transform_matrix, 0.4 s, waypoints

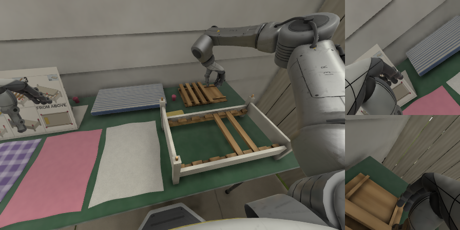R 708 -377 113, -1 1 -100, -2 -100 -1, 33, tips 15 26 134, 24 75 136, 6 75 135, -12 76 131. L 492 353 232, 0 0 -100, -100 0 0, 104, tips 9 10 133, 25 -112 135, 6 -113 135, -11 -113 131. Base. Head -12 46. Camera 134 -16 508, 68 -14 -72, -21 -98 0
right matrix: 1.000 -0.022 -0.015 0.708 -0.022 -1.000 0.008 -0.377 -0.015 -0.008 -1.000 0.113; gripper: 0.033; thumb: 0.015 0.026 0.134; index: 0.024 0.075 0.136; middle: 0.006 0.075 0.135; ring: -0.012 0.076 0.131
left matrix: 0.000 -1.000 -0.002 0.492 -1.000 0.000 0.000 0.353 0.000 0.002 -1.000 0.232; gripper: 0.104; thumb: 0.009 0.010 0.133; index: 0.025 -0.112 0.135; middle: 0.006 -0.113 0.135; ring: -0.011 -0.113 0.131
base: 0.000 0.000 0.000
head: -0.208 0.802

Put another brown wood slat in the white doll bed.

right matrix: 1.000 -0.018 -0.001 0.760 -0.018 -1.000 0.004 -0.376 -0.001 -0.004 -1.000 0.059; thumb: 0.014 0.025 0.134; ring: -0.011 0.075 0.131
left matrix: 0.000 -1.000 -0.002 0.492 -1.000 0.000 -0.001 0.353 0.001 0.002 -1.000 0.232
head: -0.207 0.802
